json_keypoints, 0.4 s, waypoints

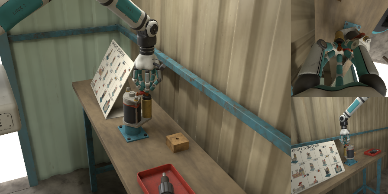R 690 198 213, 0 0 -100, -72 70 0, 27, tips 0 -21 146, 21 -7 147, 12 17 146, -13 18 147, -20 -7 146. Camera 132 -825 757, 42 78 -45, 88 -47 0
{"arm": {"points": [690.4, 198.6, 332.6, 707.2, 182.1, 212.6, 673.6, 214.8, 212.6], "thumb": [0.0, -21.5, 146.4], "index": [20.8, -7.0, 147.0], "middle": [12.3, 17.0, 146.2], "ring": [-12.9, 17.6, 147.0], "little": [-20.2, -6.6, 146.4]}}

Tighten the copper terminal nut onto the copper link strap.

{"arm": {"points": [691.1, 199.0, 333.0, 709.6, 199.2, 213.0, 672.2, 197.9, 213.0], "thumb": [0.0, -16.5, 146.4], "index": [15.4, -4.9, 146.9], "middle": [10.3, 14.0, 146.2], "ring": [-9.7, 13.2, 146.9], "little": [-16.2, -5.6, 146.4]}}
